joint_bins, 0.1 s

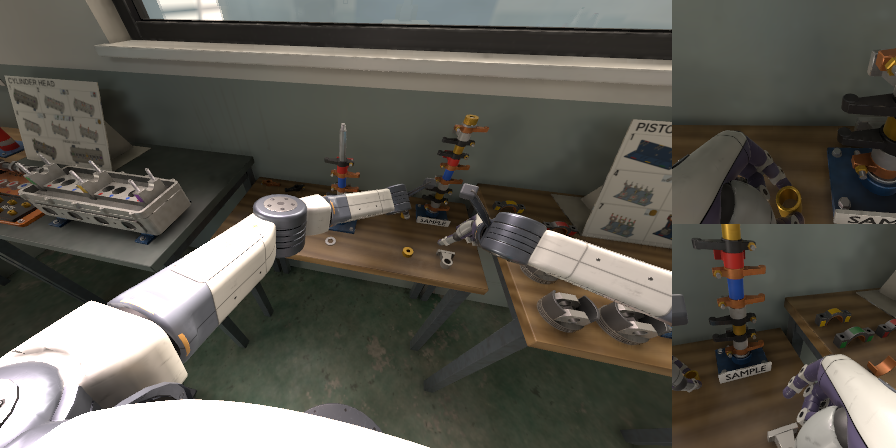R joints 75 56 -86 120 34 -74 122, 579 -202 133, 32 38 -87, 77 -64 0, 45, tips 16 5 124, 15 88 126, 6 44 74, -10 40 66, -21 39 60. L joints 74 -4 -94 43 41 -45 103, 752 -99 33, 20 -45 -87, -92 -40 0, 10, tips 15 -29 124, 15 -63 125, 7 -44 70, -10 -41 62, -21 -40 56. Torso joints 588. Base. Head 12 46. Camera 129 17 581, 68 15 -72, 21 -98 0

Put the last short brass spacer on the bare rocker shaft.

128 128 128 128 128 128 128 121 128 128 128 128 128 128 128 128 128 128 128 128 128 128 128 134 138 128 147 130 119 132 0 128 128 128 128 128 128 128 128 127 127 128 127 128 128 128 127 128 128 128 128 128
